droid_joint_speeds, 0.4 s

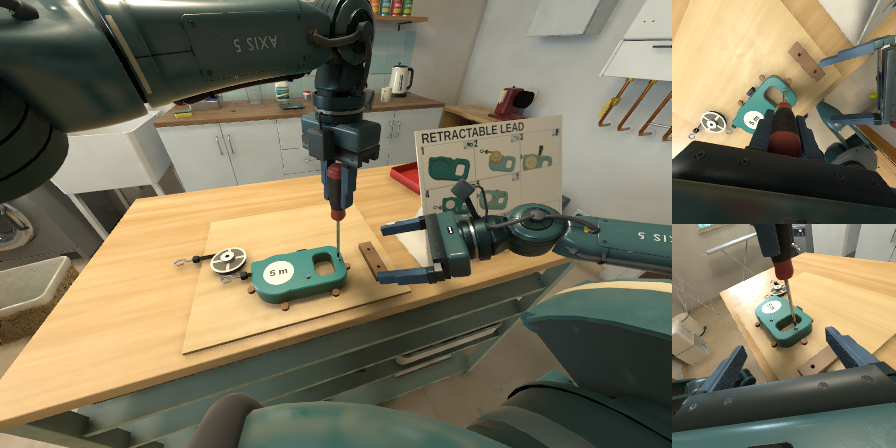R joints 72 108 -86 141 -35 24 -68, 338 -225 107, 51 77 -39, 83 -56 -1, 110. L joints 119 -17 -95 56 -59 95 7, 408 -159 199, 0 1 -100, -91 -41 0, 29. Torso joints 305. Base. Camera 109 -33 395, 73 -30 -62, -38 -93 0

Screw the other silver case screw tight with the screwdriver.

[0.00, 0.00, 0.00, 0.00, 0.00, 0.00, 0.00, 0.00, 0.14, -0.04, -0.22, -0.02, 0.26, -0.11, 2.03, 1.00, 0.000, 0.000, 0.000, 0.000]
